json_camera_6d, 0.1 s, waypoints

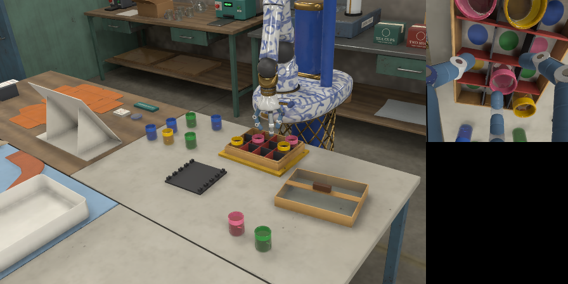R 225 -54 1704, 9 87 48, -86 31 -41, 60, tips 0 -38 147, 33 19 147, -33 19 146. Base. Camera 887, -8 -88 -47
{"arm": {"position": [0.225, -0.054, 1.704], "rotation": [0.508, 0.370, -0.778, -0.856, 0.314, -0.410], "gripper": 0.060, "thumb": [0.000, -0.038, 0.147], "index": [0.033, 0.019, 0.147], "middle": [-0.033, 0.019, 0.146]}, "base": [0.000, 0.000, 0.000]}

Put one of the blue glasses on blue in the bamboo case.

{"arm": {"position": [0.130, -0.063, 1.740], "rotation": [0.521, 0.367, -0.771, -0.850, 0.312, -0.425], "gripper": 0.060, "thumb": [0.000, -0.038, 0.147], "index": [0.033, 0.019, 0.147], "middle": [-0.033, 0.019, 0.146]}, "base": [0.000, 0.000, 0.000]}
